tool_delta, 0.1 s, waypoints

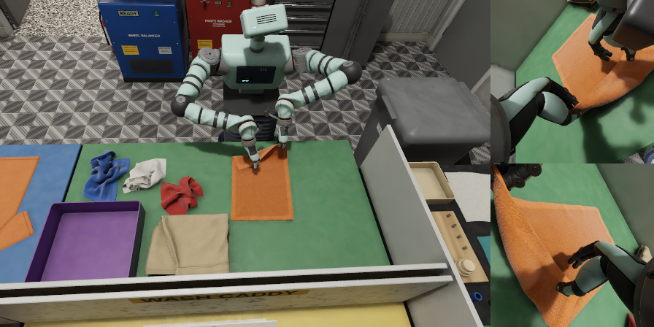R 85 1110 802, -10 97 22, 43 24 -87, 40, tips 13 13 104, 18 66 105, 3 66 105. L 209 1057 866, -3 98 21, -14 -21 97, 0, tips 13 -33 103, 18 -45 104, 4 -46 104. Base. Camera 1953, 4 81 58, 100 -5 0

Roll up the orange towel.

R502502506498500499499t500500500i499500500m500500500 L500500500500500502499t501494498i500504498m500500499 B499499500
